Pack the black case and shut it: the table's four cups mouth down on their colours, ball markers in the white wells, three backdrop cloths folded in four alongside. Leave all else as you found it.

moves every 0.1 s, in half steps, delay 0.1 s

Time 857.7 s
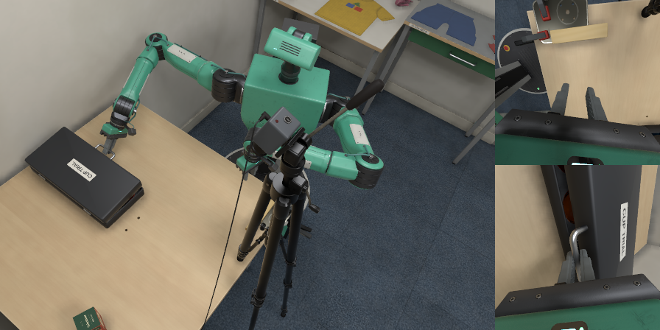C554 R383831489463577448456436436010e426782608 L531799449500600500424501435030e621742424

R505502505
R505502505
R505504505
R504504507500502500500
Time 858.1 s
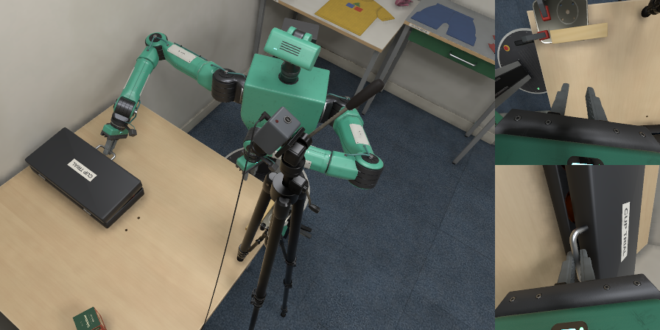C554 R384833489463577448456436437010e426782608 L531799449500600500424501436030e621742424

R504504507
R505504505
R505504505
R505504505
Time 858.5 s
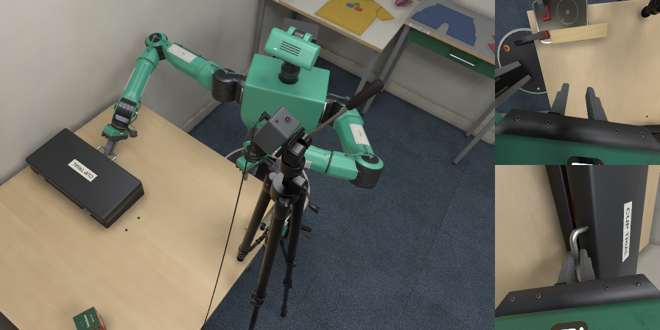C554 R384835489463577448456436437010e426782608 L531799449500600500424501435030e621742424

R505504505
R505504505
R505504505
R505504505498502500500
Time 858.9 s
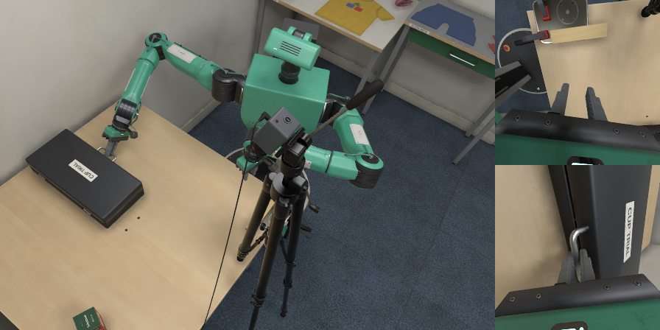C554 R384837489463577448456436437010e426782608 L531799449500600500424501436030e621742424

R505502505
R505502505
R505502505
R505502505
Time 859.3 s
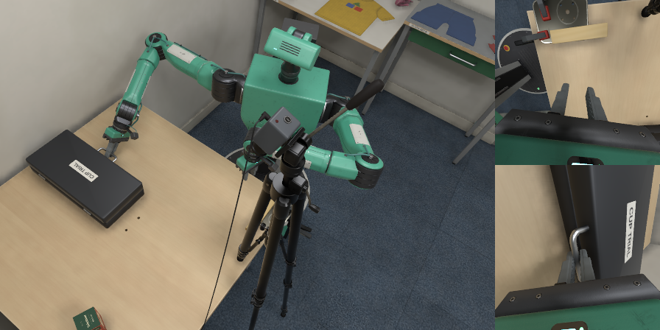C554 R384838490462576447457435437010e426782608 L531799449500600500424501435030e621742424

hold
R501498502500500500500
R503498503
hold
hold
hold
R503498503500502498500
R502496500500500500500
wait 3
R501496502500500500513
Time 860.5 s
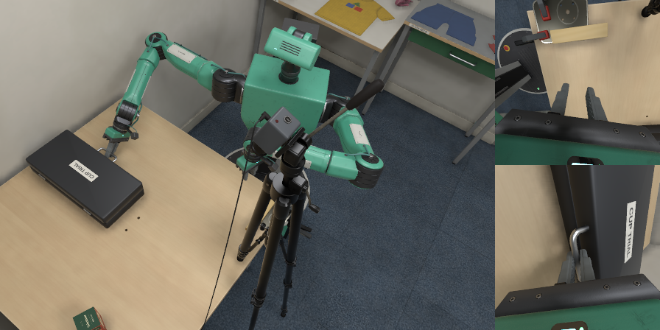C554 R384838490462576447457435437010e426782608 L531799449500600500424501436030e621742424

hold
hold
R502498500
L502498500500500500508
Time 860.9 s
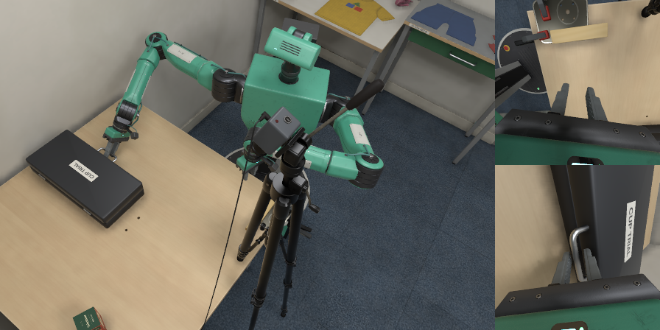C554 R384838490462576447457435437023e426782608 L531799449500600500424501435030e621742424

hold
hold
hold
R503496503 L503498503500500500508
R506492508
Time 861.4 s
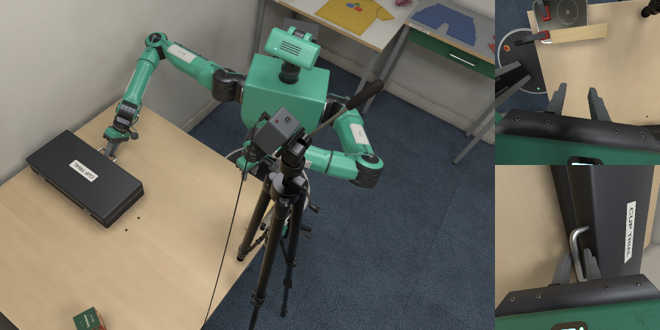C554 R384838489462576447457435437023e426782608 L531799449501600500424501435046e621742424

R510488511500502498500 L501498502500500500508
R511482513
R511476515500500498503 L502500500500500500508
R512474517
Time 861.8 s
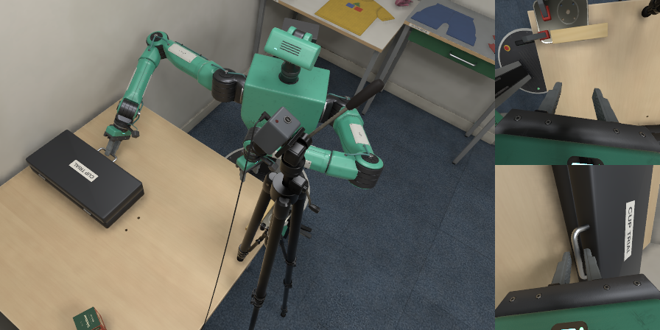C554 R386836492462577448456436437023e428781611 L531799449501600501424501436062e621742424

R514470518500500500512 L504498501500500502508
R519466523
R522458526500500500515e523500524 L501498502500500500508
R526450527505500497500e518498519
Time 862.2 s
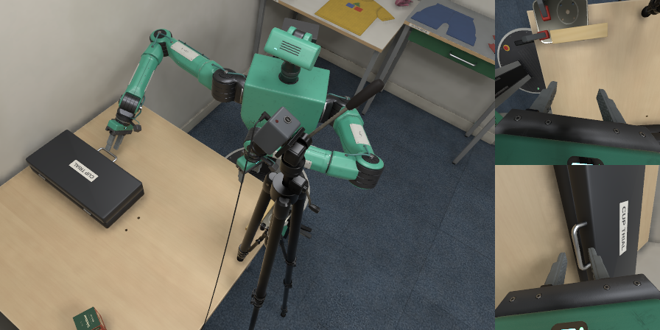C554 R389830496463577448456436437048e433780615 L531799449500600500424500436078e621742424

R527444525510500492516e507492506 L501498502500500500508
R529442524515500489500e498484500
R532440520516500487516e492486492 L502498500500500500508
R534438521517500488500e487488486
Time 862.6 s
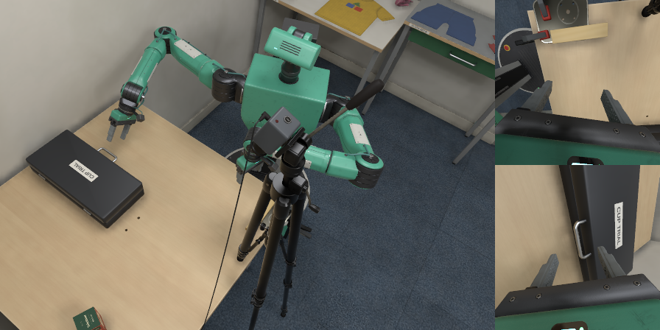C554 R394819501467583454452444433079e434778617 L531799449500600501424501435094e621742424

R534438521517500488516 L502498500500500500508
R532440522516500487500
R532440522516500487508 L504500501500500502508
R527450517513500489500
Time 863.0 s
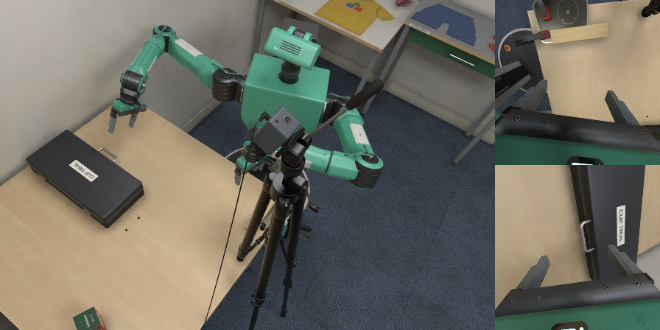C554 R401806505475590464448456427110e431775614 L531799449501600501424501436110e621742424

R520464511510500492500
R511480507
R505490503502500499500 L501498502
hold
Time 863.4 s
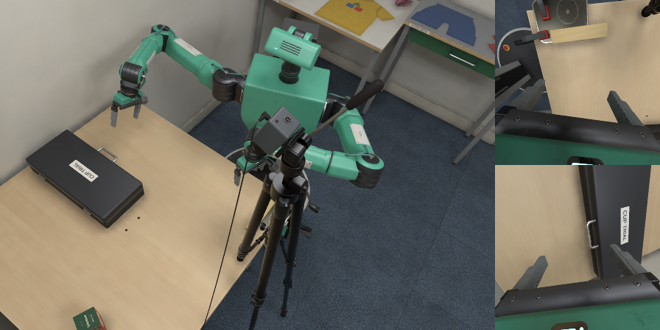C554 R404800507479593469446463424110e430774613 L531799449500600501424500436110e621742424

hold
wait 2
L504498501
hold
L504498501
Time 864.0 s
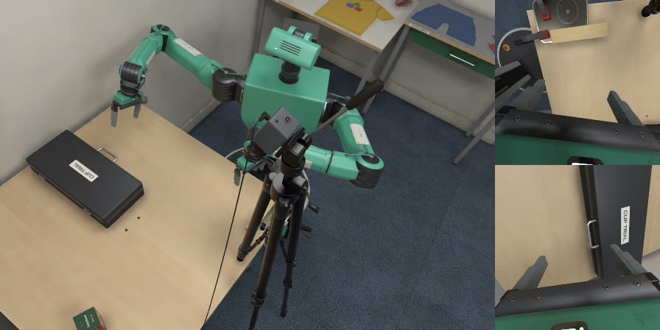C554 R404800507480593470446464424110e429774612 L531799449500600501424500436110e621742424

hold
hold
hold
hold
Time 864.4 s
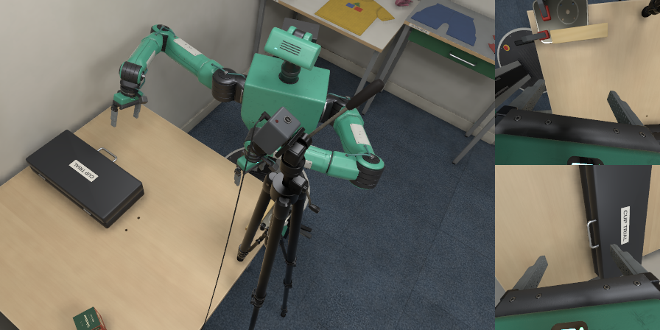C554 R404800507480593470446464424110e429774612 L531799449500600501424500436110e622742424

hold
hold
hold
hold
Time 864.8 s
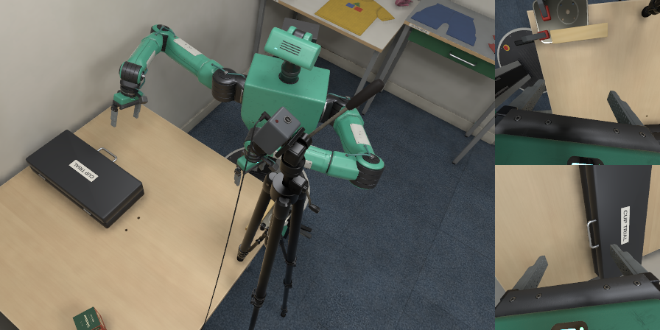C554 R404800507480593470446464424110e429774612 L531799449500600501424500436110e622742424

done
